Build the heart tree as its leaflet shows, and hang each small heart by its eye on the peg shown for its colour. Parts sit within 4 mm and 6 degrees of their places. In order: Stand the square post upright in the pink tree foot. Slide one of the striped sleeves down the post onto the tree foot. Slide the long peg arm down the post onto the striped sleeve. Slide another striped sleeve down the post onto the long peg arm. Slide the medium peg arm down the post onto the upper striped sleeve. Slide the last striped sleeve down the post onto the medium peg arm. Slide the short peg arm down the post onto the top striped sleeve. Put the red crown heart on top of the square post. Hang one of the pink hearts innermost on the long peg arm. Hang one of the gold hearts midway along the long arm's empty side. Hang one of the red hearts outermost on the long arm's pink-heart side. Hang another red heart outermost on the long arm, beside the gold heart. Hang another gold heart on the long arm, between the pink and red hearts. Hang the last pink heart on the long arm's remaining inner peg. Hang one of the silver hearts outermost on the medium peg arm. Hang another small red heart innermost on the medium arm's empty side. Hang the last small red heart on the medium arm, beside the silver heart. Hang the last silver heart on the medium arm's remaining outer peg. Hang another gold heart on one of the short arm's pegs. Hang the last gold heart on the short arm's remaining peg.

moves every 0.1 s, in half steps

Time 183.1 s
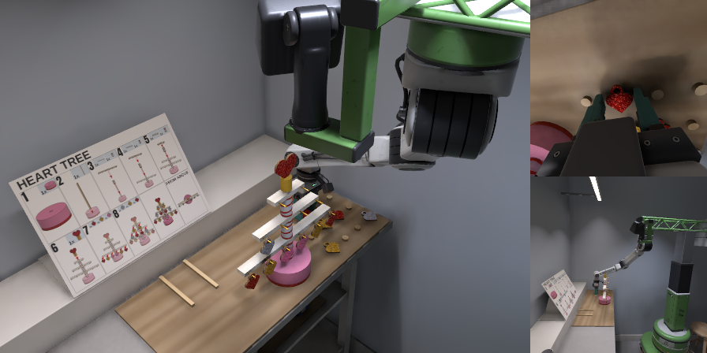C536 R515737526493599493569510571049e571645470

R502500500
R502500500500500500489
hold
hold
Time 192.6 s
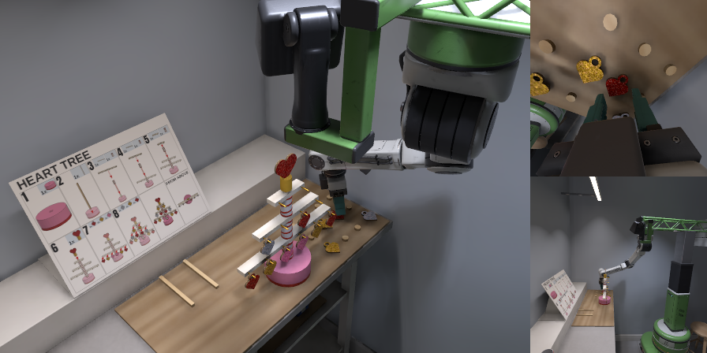C536 R541730524514599500499500600044e589644465

R504534500
R504532500
R504524500
hold
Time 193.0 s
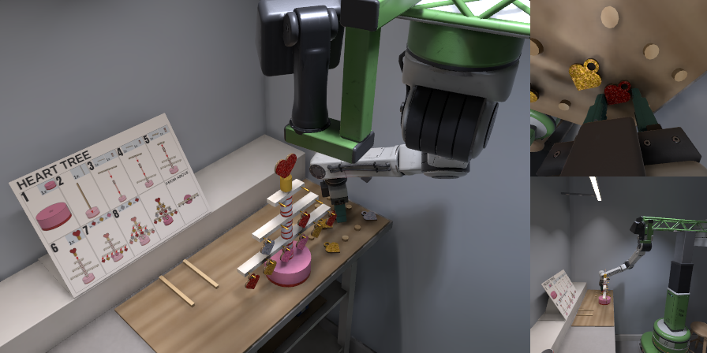C536 R542737524514599501498499600044e587646464

hold
hold
R500500500500500500489
hold
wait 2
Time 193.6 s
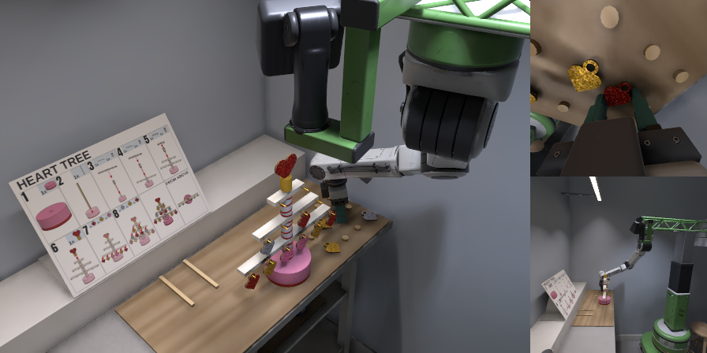C536 R542737524514599501498499600043e587646464

hold
hold
R502486498
R502464496500500502494
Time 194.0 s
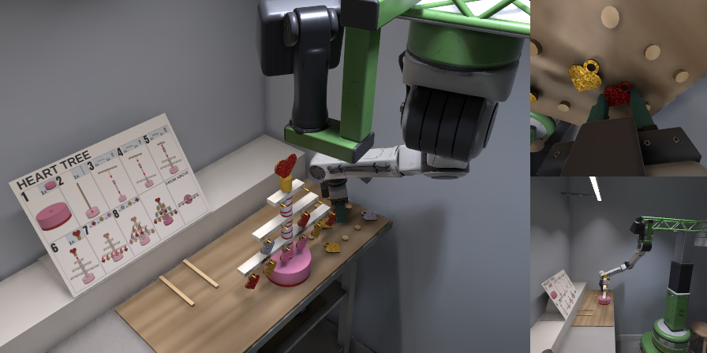C536 R542737524514599501498499600037e587646464

R510444482
R523434458504500504500
R535434437506502506500
R540440423506502508500
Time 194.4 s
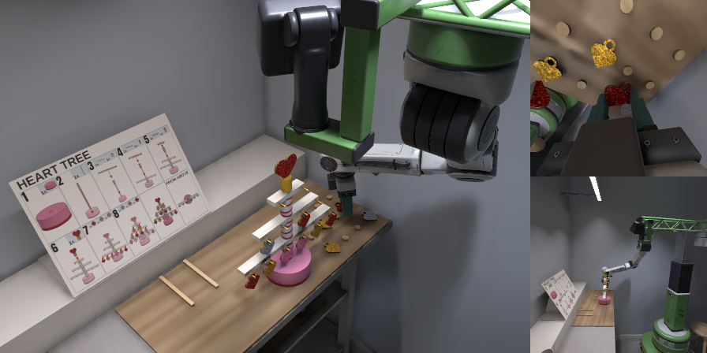C536 R547723516511599504499496600037e602645457

R538448417508500512500
R528452413512500516500
R508458420518502520500
R487470432522502524500
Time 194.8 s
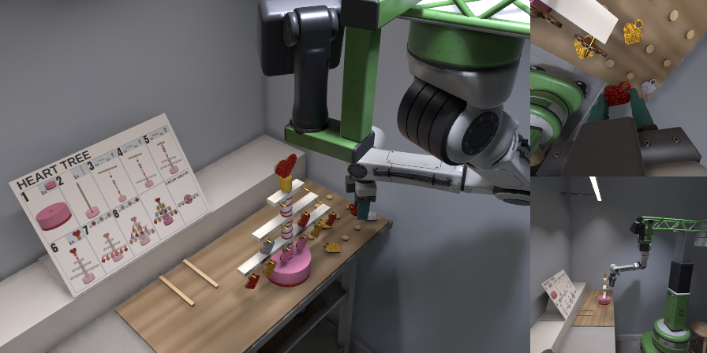C536 R552713498500599515500485599037e619646437

R471482447525500528500
R461488457525498528500
R455490463525500528500
R453490465525500528500
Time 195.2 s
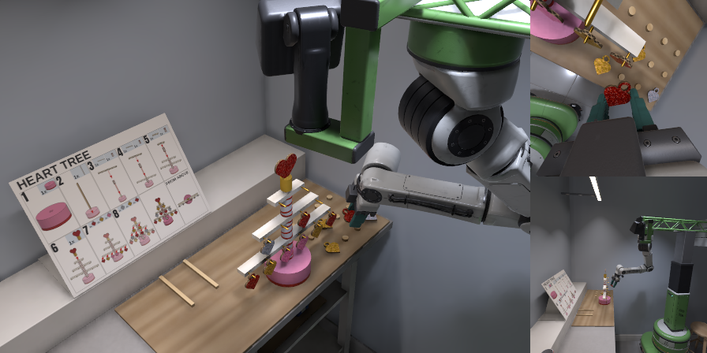C536 R546710489483594530504470595037e623651418

R455490465527500527500
R455490463527500527500
R455488463527500527500
R455488463527498527500
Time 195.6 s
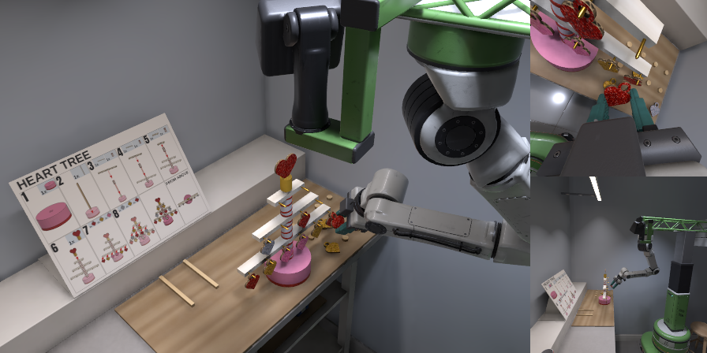C536 R534707481464579550513451586037e621655399

R455488463525498528500
R457488463525500528500
R459486463527500529500
R457486463527500529500
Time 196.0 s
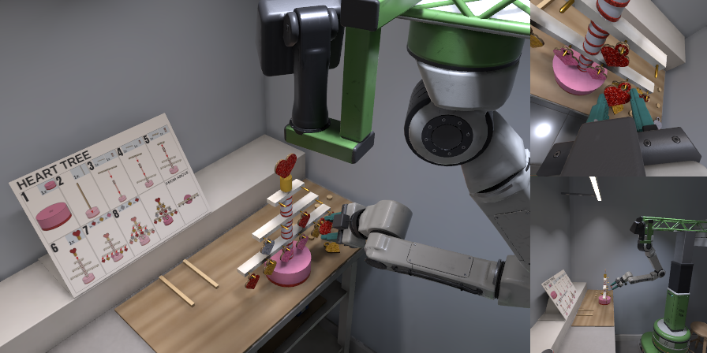C536 R525704473450559563524439576037e615657379

R457486463525500528500
R459486461527498527500
R461486461527498527500
R461488463523498526500
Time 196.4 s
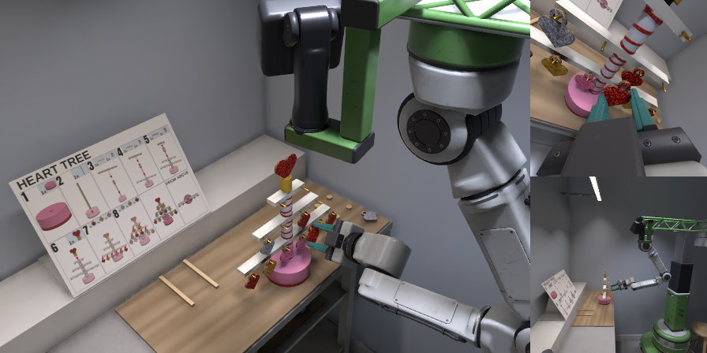C536 R516701465440535572537432563037e596659356

R463488467522500524500
R465486471522500524500
R466486479518500520500
R468492497510500512500
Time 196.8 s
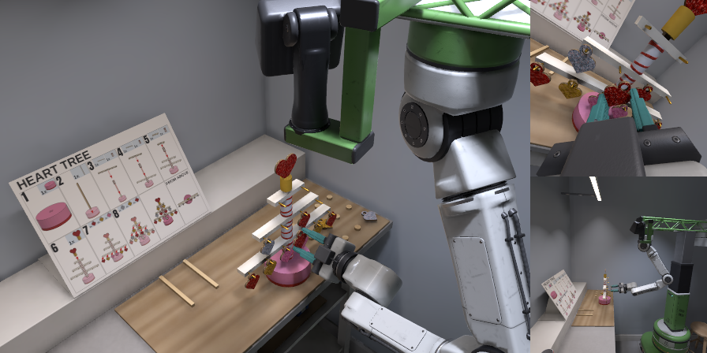C536 R509699459437515576547429553037e575659343

R474496511506500506500
R486498510
hold
hold
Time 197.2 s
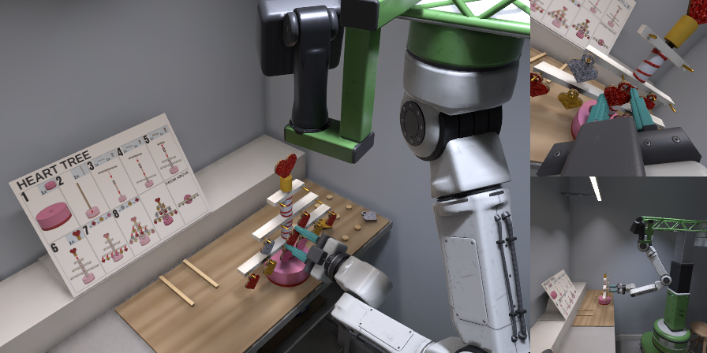C536 R504698460436509576550429550037e571660344

hold
R492500508
R484500514498498500500
R482500516
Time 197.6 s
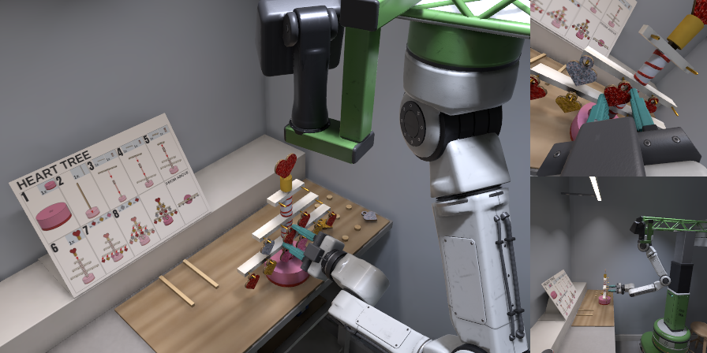C536 R502698462436510576549429551037e571662346

R484502514
R488500512
R492500508
R496502504
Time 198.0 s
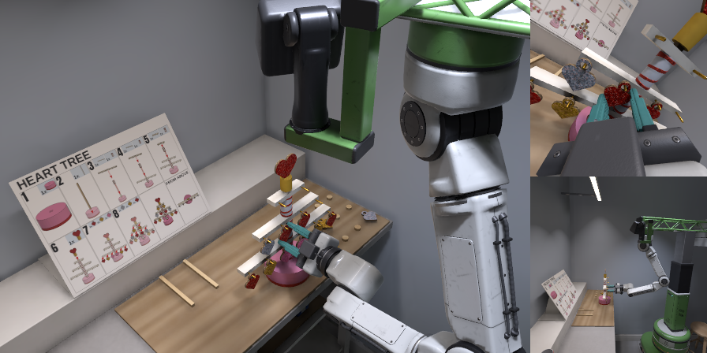C536 R500699464436510576549430551037e570664349

hold
R500502500
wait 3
R500500500500500500510
R500500500500500500506
hold
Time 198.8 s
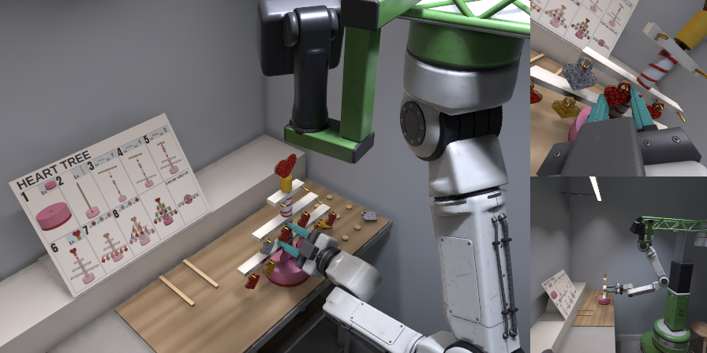C536 R500699464436510576549430551037e570664349

hold
hold
hold
hold
hold
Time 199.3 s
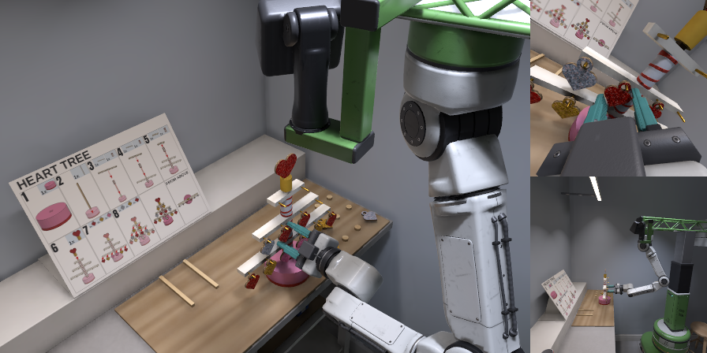C536 R500699464436510576549430551043e570664349

R512498492
R530498477
R552504485492504496506
R572514515482510492500
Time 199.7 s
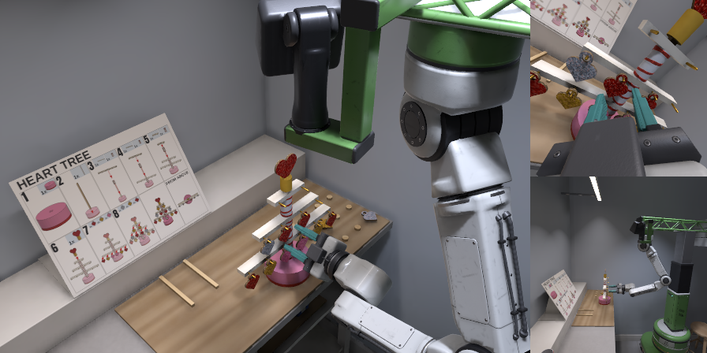C536 R506699462437513576549430552043e574661346

R581520540472514491500
R581522556468514489500
R575522565468514489500
R569522567468516489500
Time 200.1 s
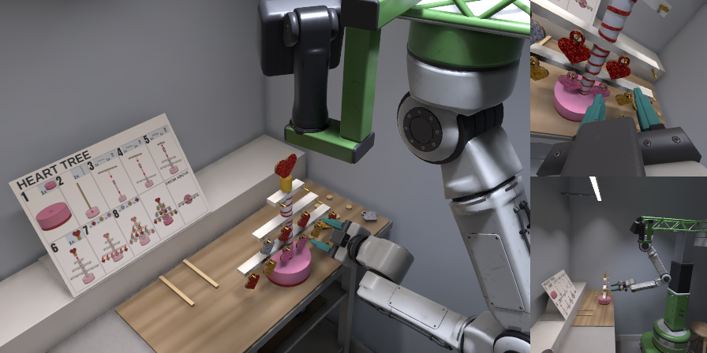C536 R523704472446534577550439562049e593661357

R563522563468518487500
R559524561466516487500
R553526559466516487500
R547524557466516487500
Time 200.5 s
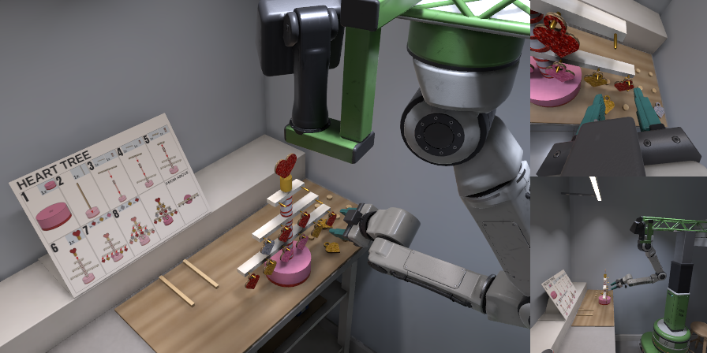C536 R536710485458557571553452570049e609661377

R545524557468516487500
R543524557468514487500
R543524555466516487500
R543524553466516489500
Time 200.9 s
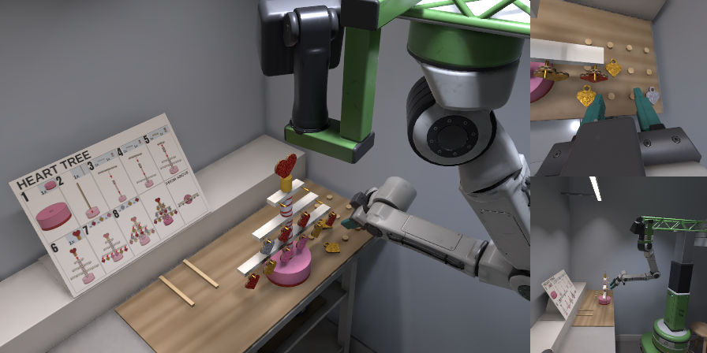C536 R545714496470574560556463574049e611663395

R545524553468516487500e488504582
R545522555468516487500
R545520555466516487500
R545520553466514489500
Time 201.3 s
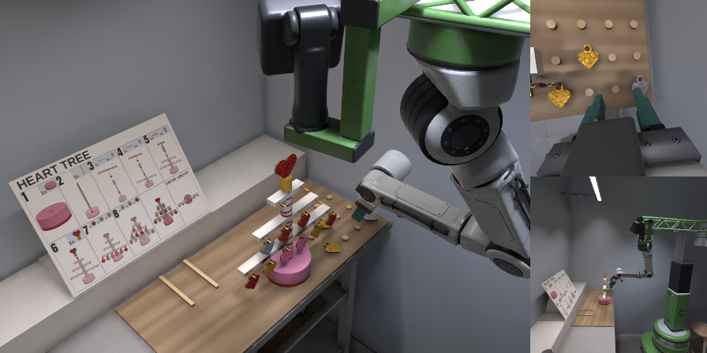C536 R556720509485591539563478574049e608663413

R541524551470514489500
R539528547472514489500
R527532537480510492500
R512534524490504496500
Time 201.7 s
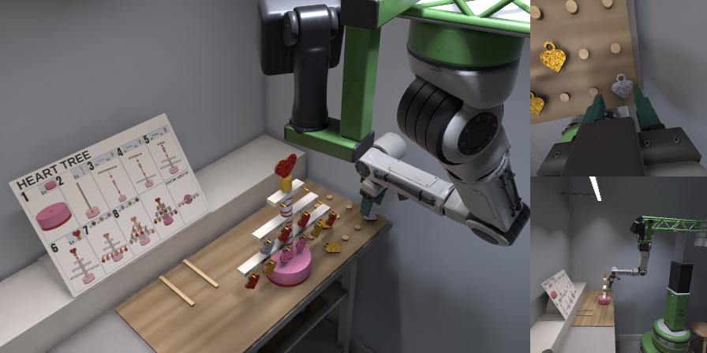C536 R563726519494598520569490572049e604660431

R504528512498502498500
hold
hold
hold
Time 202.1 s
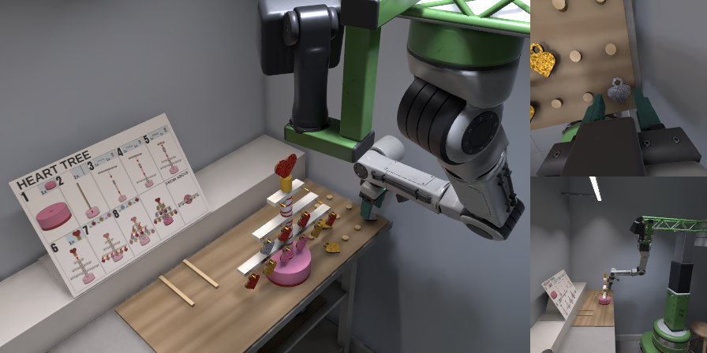C536 R564730520495598519569490571049e603660433

hold
R500516502
R498532506502498500500
R498536508
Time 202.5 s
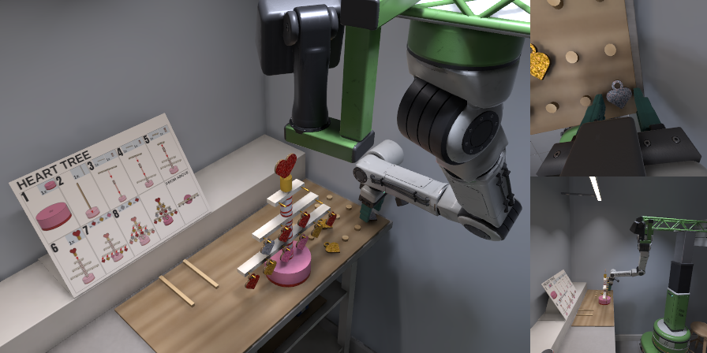C536 R564733521494598520569489572049e602661433

R498528506
R498516504
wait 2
R500500500500500500489
hold
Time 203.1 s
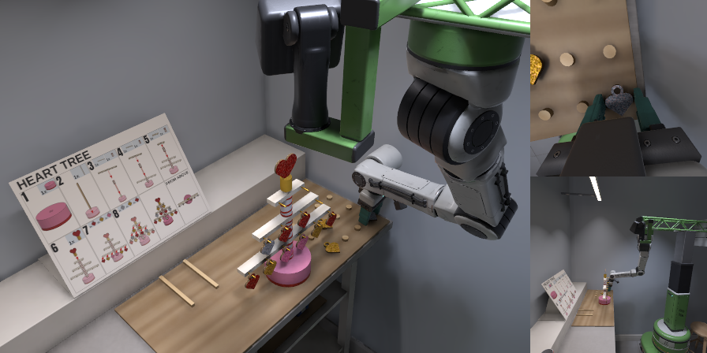C536 R563737522494598520569489572049e601661434

hold
hold
hold
hold
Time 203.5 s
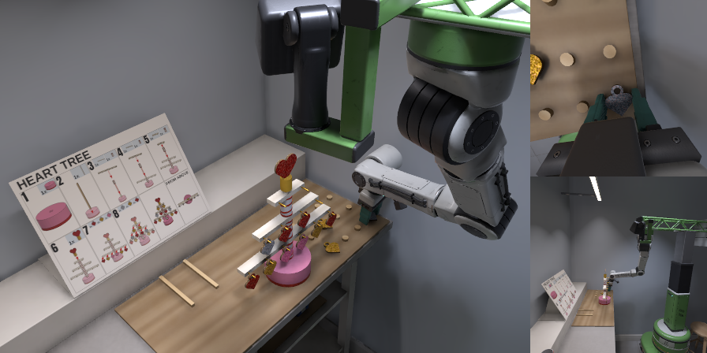C536 R563737522494598520569489572043e601661434

R500496498
R500476496500500502494
R496456492502500502500
R483444468508502508500
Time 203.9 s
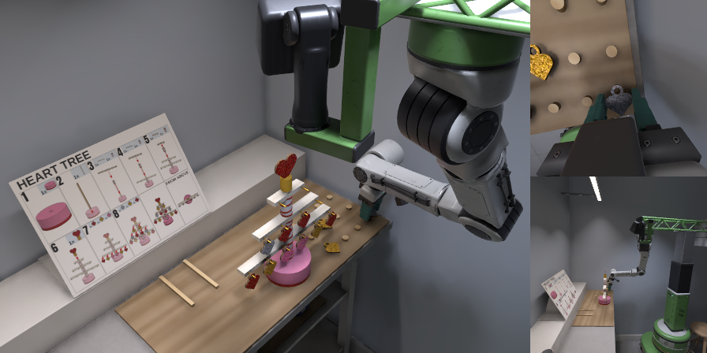C536 R563731520493597522569489572043e602661433

R467440443514500514500
R457444427516500520500
R450454421518500522500e512518396
R448458419520500524500e518508396
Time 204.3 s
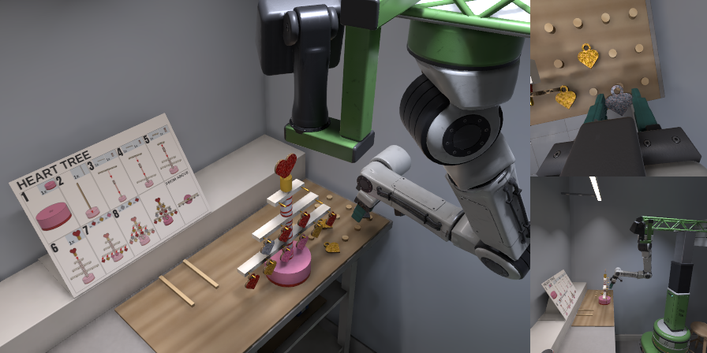C536 R554721507482593533571489570043e605665412

R448458419522500524500e522496398
R453460425523500526500e524488402
R455464435523498528500
R461468449525498530500
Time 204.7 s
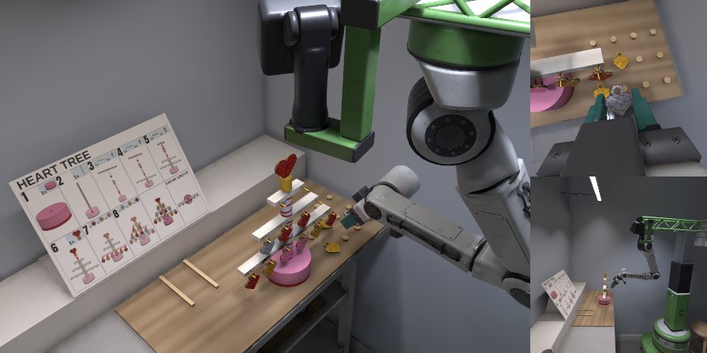C536 R543712490464579550573490568043e609664391

R467472463527500529500
R473478475527500527500
R480482482525498528500
R482484488525498528500
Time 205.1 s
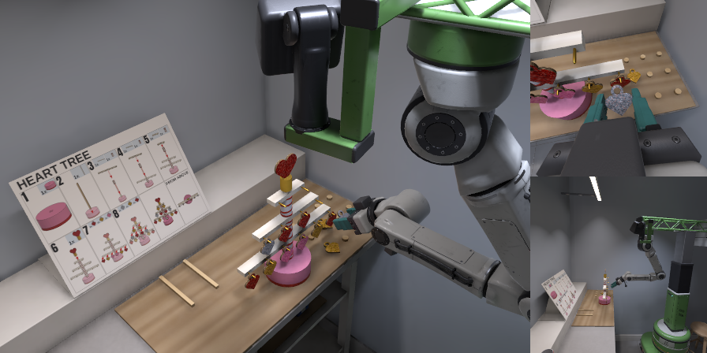C536 R537707485450559563574492566043e609661377

R484484490525500528500
R484482492527500527500
R486484490527500527500
R486484490525500528500
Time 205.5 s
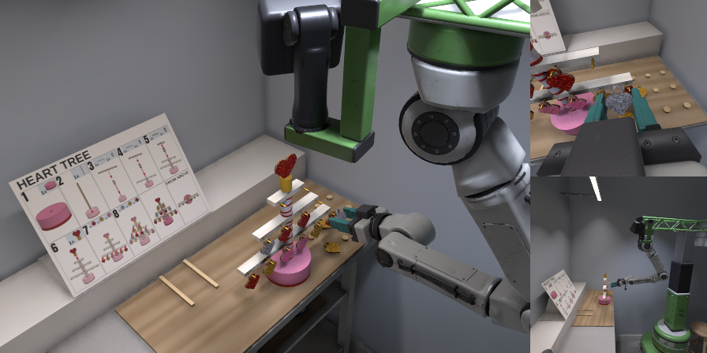C536 R534703483441535572576494565043e606660369

R486482490525500528500
R486482490527500527500
R486482490527500527500
R488482490527500527500
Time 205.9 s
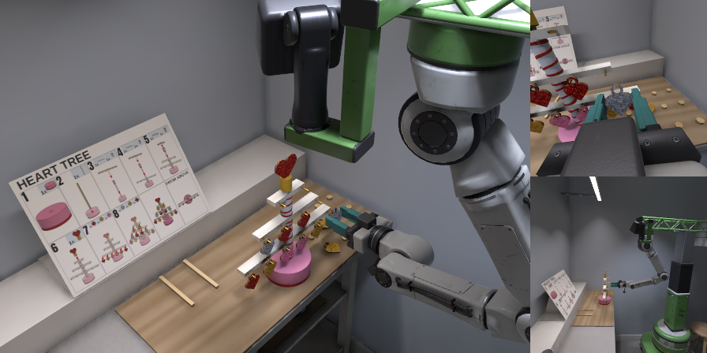C536 R531700481436508577577497564043e604660367

R488482488525500528500
R488482490523500526500
R486484494520500522500
R480490506514500514500
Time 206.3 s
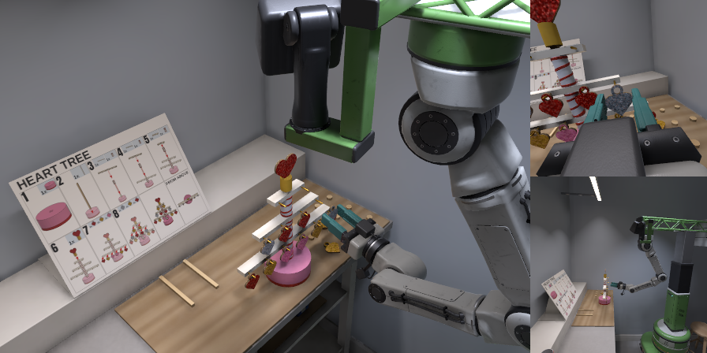C536 R529696480437486576577500564043e601663370

R476496516
R484498514
R496500506500500500500
R500500500
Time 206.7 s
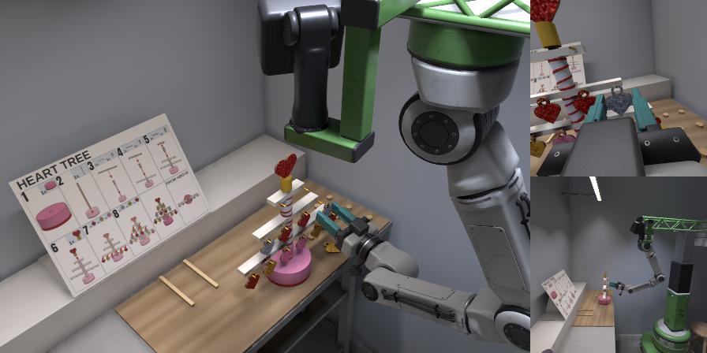C536 R525696482437483576577500564043e599666373

hold
R498498502
R494498508
R486500512
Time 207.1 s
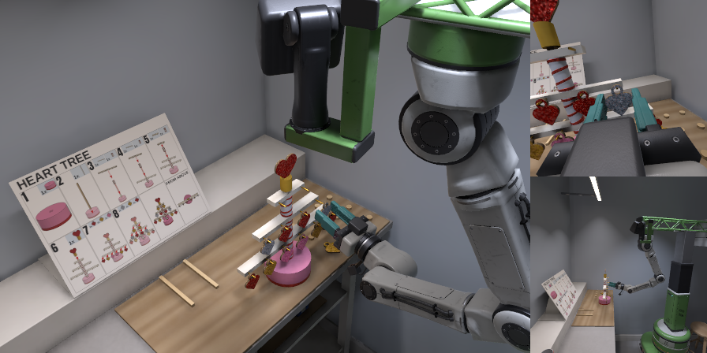C536 R525696483437483576577500564043e598666373

R482500514
R484500514
R488500512
R492502508
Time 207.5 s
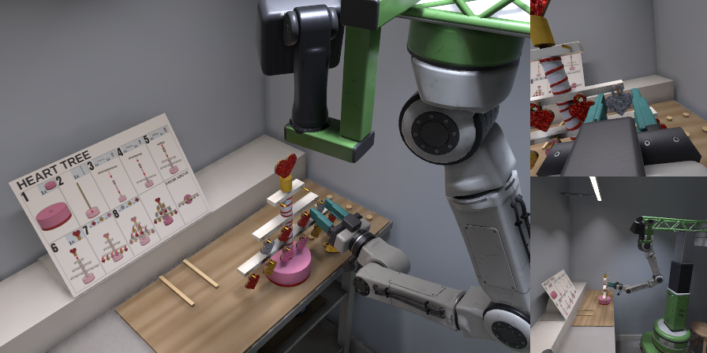C536 R521696486437483576577500564043e595668375

hold
R498502500
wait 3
R500500500500500500510
R500500500500500500506
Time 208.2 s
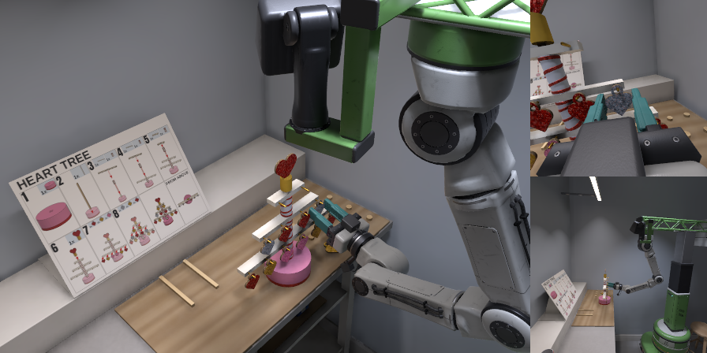C536 R521697486437483576577500564043e595668376

hold
hold
hold
hold
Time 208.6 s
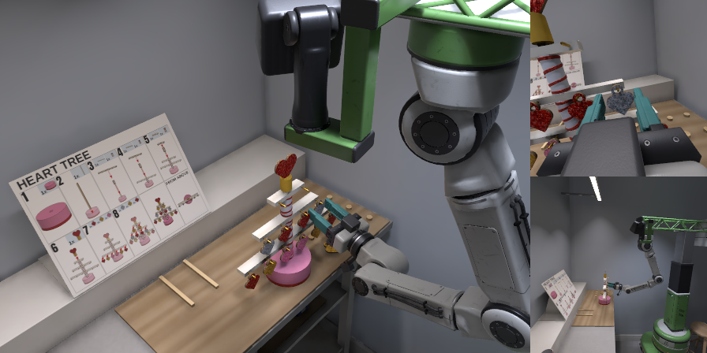C536 R521697486437483576577500564049e595668376

R510500492
R524500478
R533508473494500496500
R534524483486498486500
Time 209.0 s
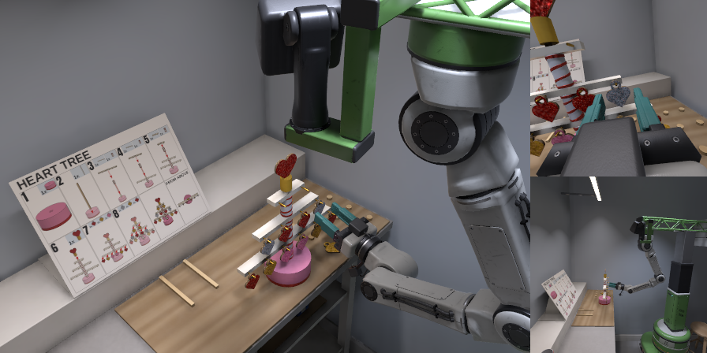C536 R526698482437487576577500564049e598666373

R526536497478498478500
R516538508476498476500
R512538512474498477500
R510538512473496475500
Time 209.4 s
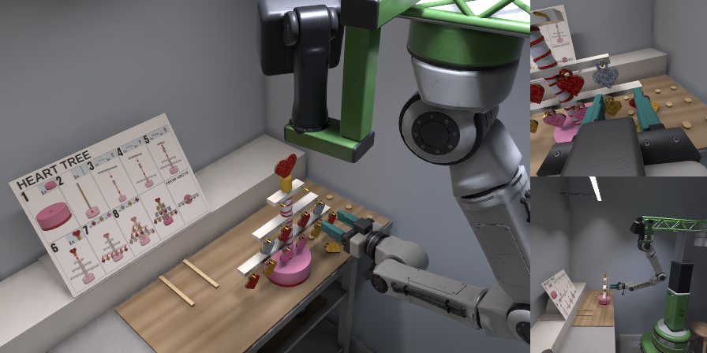C536 R530706484435512575576499565049e603663371

R508534508473496475500
R508530508473498475500
R506524506473498475500
R506522504475498474500
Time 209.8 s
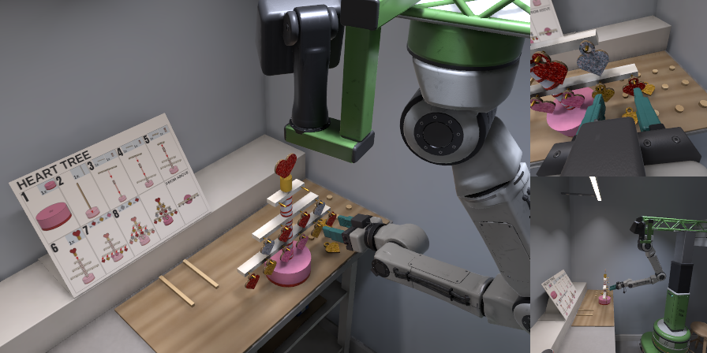C536 R531712485438535570574498567049e606662374

R508522502473498475500
R508520502473498475500
R508520502473498475500
R506520502473498475500
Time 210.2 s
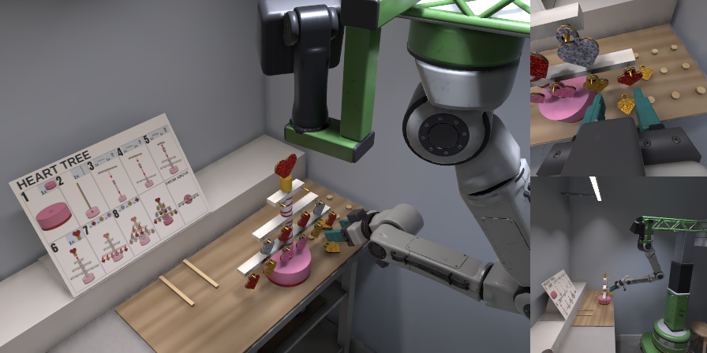C536 R533717485447562558572498569049e609662381

R508520502474498477500
R508518500474496477500
R508518500473496475500
R508518500473498475500
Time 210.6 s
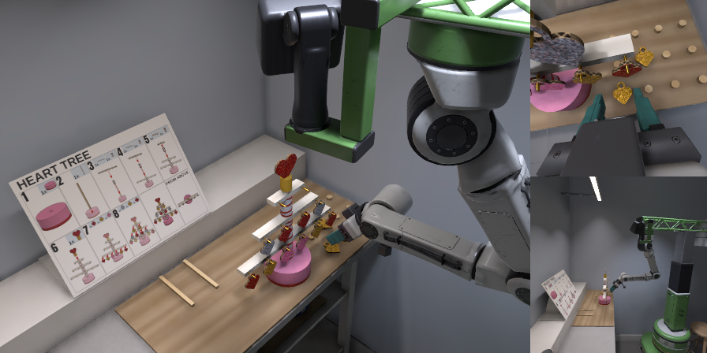C536 R535721486458580543571499571049e610663392

R508520502476498476500
R504526504478498478500
R498532506484498482500
R492534508492500490500
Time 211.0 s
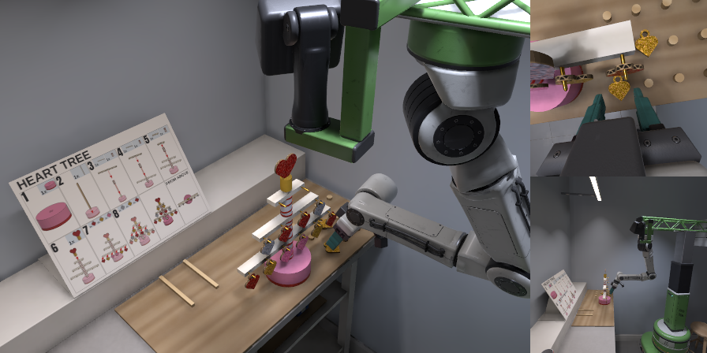C536 R535727487469590530570500572049e606666402

R494524508
R498510504
R500502500
hold
hold
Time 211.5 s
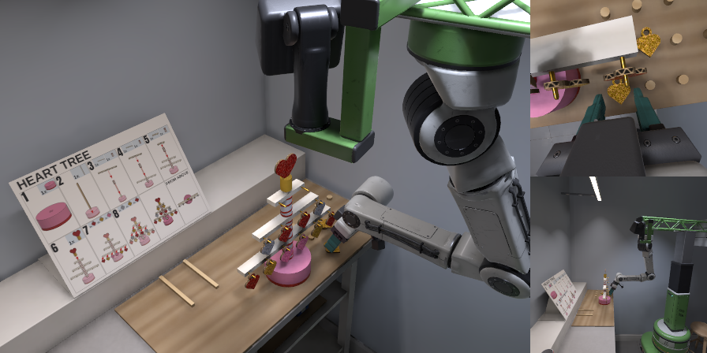C536 R534730487470591530570500572049e603667403

R494514504
R490528510
R488532510
R490526508
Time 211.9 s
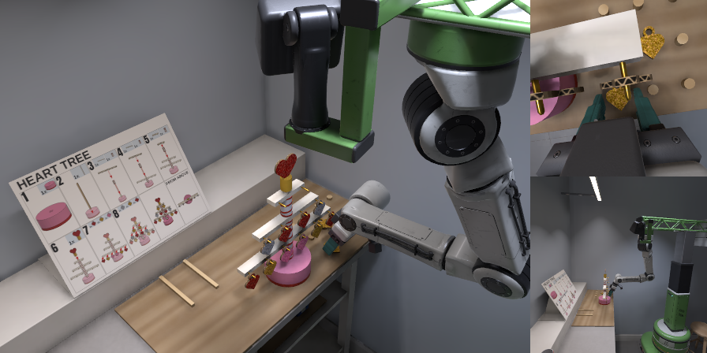C536 R533734489470591530570500572049e600669404

R494516504
hold
hold
R500498500500500502489
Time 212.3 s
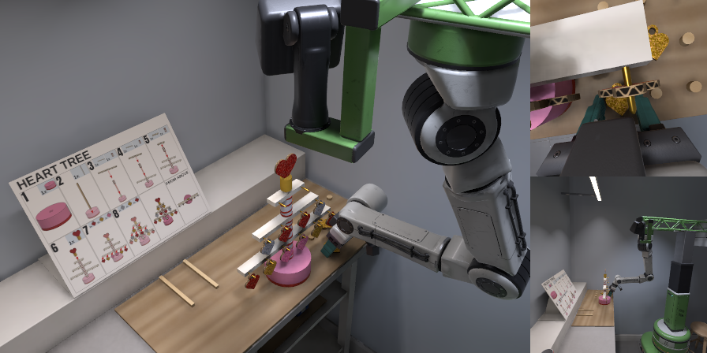C536 R532737489470591530570500572049e599670404

hold
hold
R500500500
hold
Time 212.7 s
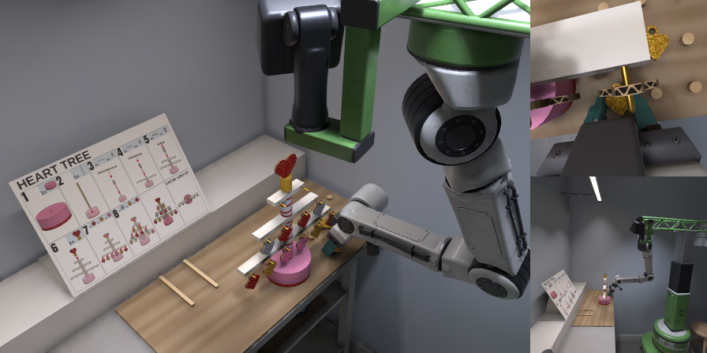C536 R532737489469590530570500572043e599669404

hold
R502496500500500500494
R508478494
R514458488502500502500
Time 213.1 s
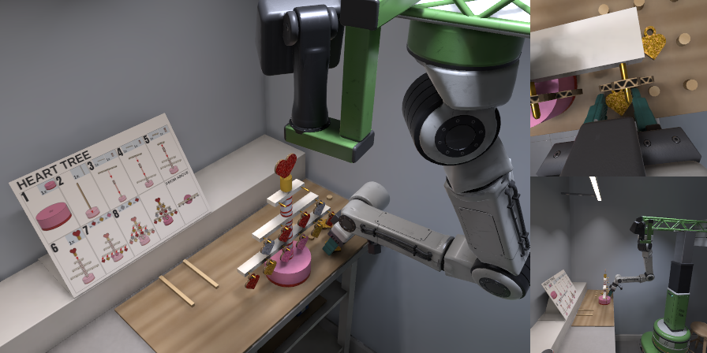C536 R533735489469590530570500571043e600669404

R516448486512498512500
R514448486520500522500
R510458488525500526500
R504468492525500528500
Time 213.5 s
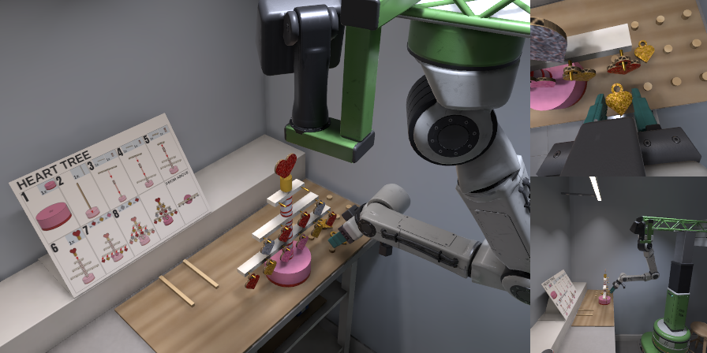C536 R535724486456579543570500572043e609664394

R502472496527500529500
R502472496527500529500
R502472494527500529500
R500470492527498527500
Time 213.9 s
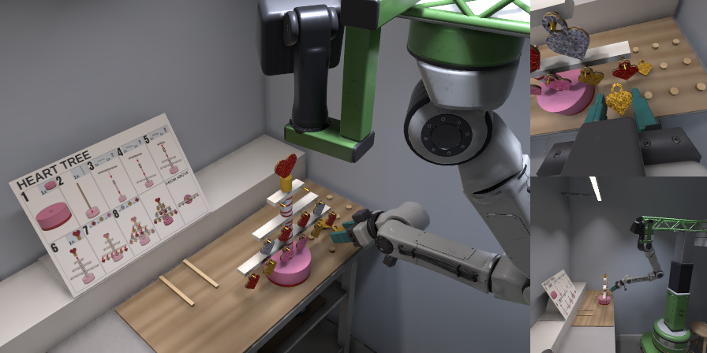C536 R536718485442558557570500572043e613660384

R496468488527500527500
R490464482527500529500
R482460478527500529500
R477458474527500529500
